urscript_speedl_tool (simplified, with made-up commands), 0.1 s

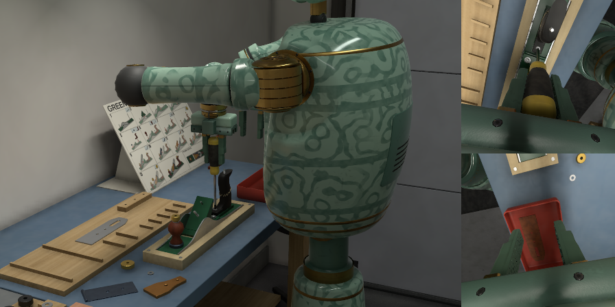R 60 524 1879, -1 100 -1, -89 -1 45, 42. L -42 545 1701, 1 100 0, 94 -1 -34, 29. Base. Camera 1616, 0 30 95, 100 0 0

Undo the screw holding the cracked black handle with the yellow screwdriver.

right: speedl(in_tool([0.000, 0.000, 0.000, 0.00, 0.00, 0.00]), a=5)
right: rq_move(157)
left: speedl(in_tool([0.005, 0.005, 0.000, 0.00, 0.00, -2.15]), a=5)
left: rq_move(211)
set_base([0.000, 0.000, 0.00])
